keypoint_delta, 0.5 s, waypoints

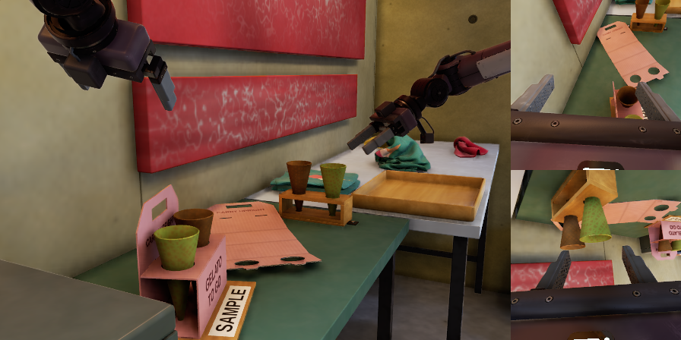R 239 161 1087, -80 56 -21, 24 -2 -97, 69. L -168 15 630, 6 54 84, 95 23 -22, 110. Base. Camera 334, 0 19 98, 100 1 0

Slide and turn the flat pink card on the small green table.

R503499500500500499500500499 L504498499499501501499500501 B453437608
